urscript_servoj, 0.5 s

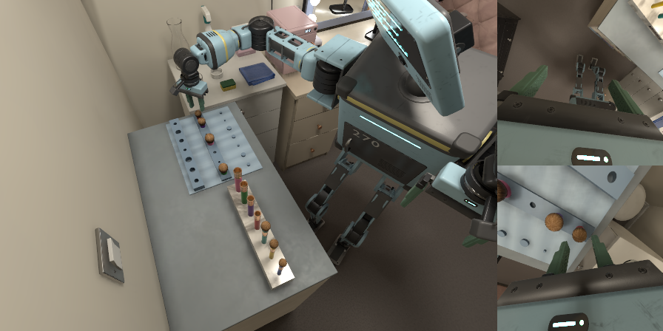R joints 111 102 -89 90 91 -87 -31, 314 -673 82, 0 0 -100, 33 -94 0, 41. L joints 147 43 -82 114 126 -106 78, 362 180 342, 0 0 -100, 0 -100 0, 110. Torso joints 428. Base. Camera 758 58 818, -41 -40 -82, -69 73 -1
servoj([1.9287, 1.7728, -1.5545, 1.5756, 1.5869, -1.5257, -0.5355]) # right
rq_move(161) # right
servoj([2.5715, 0.7543, -1.4385, 1.9877, 2.1920, -1.8532, 1.3546]) # left
rq_move(0) # left
set_torso([0.428])
set_base([0.000, 0.000, 0.0000])

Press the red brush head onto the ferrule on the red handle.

servoj([1.8780, 1.7588, -1.6183, 1.5644, 1.5969, -1.4128, -0.5355]) # right
set_base([0.000, 0.000, 0.0001])
